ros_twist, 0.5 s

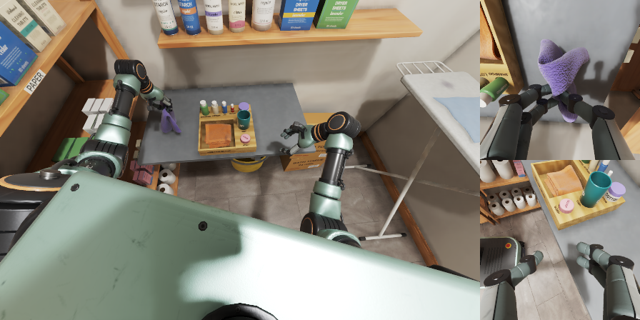R 526 -63 160, 14 58 -81, 99 -3 15, 51, tips 0 -35 145, 12 33 147, -12 34 146. L 578 521 153, 24 3 -97, -31 95 -5, 3, tips 0 8 144, 12 -15 144, -12 -9 148. Base. Camera 115 18 728, 44 12 -89, 26 -97 0

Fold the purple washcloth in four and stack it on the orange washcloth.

right_twist: {linear: {x: -0.001, y: 0.000, z: 0.000}, angular: {x: 0.00, y: 0.00, z: 0.00}}
right_gripper: {position: 0.051}
right_thumb: {thumb_x: 0.000, thumb_y: 0.000, thumb_z: 0.000}
right_index: {index_x: 0.000, index_y: 0.000, index_z: 0.000}
right_middle: {middle_x: 0.000, middle_y: 0.000, middle_z: 0.000}
left_twist: {linear: {x: -0.108, y: -0.176, z: -0.015}, angular: {x: 0.08, y: 0.02, z: 0.06}}
left_gripper: {position: 0.000}
left_thumb: {thumb_x: 0.000, thumb_y: 0.000, thumb_z: 0.000}
left_index: {index_x: 0.000, index_y: 0.000, index_z: 0.000}
left_middle: {middle_x: 0.000, middle_y: 0.000, middle_z: 0.000}
cmd_vel: {linear: {x: 0.000, y: 0.000}, angular: {z: 0.000}}
